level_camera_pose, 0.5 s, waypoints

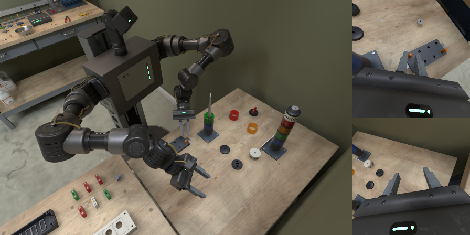R 43 675 297, 70 68 -22, -30 0 -95, 62. L -19 798 620, 0 68 -73, -100 0 0, 19. Base. Camera 862, -6 73 68, 100 8 0
R511669324570568478470500405062 L495699405500568427400500500019 B500500500

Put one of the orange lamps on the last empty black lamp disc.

L496706400500569427400500500019
